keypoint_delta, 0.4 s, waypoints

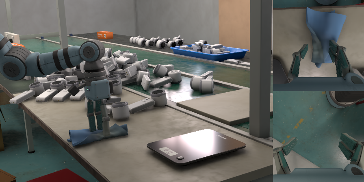R -345 315 507, 0 100 0, 29 0 96, 120. L -127 380 1165, 4 100 -5, -46 6 89, 66. Camera 1163, -1 23 97, 100 6 0

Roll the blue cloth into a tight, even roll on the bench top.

R500500500 L488479525513505473507490485
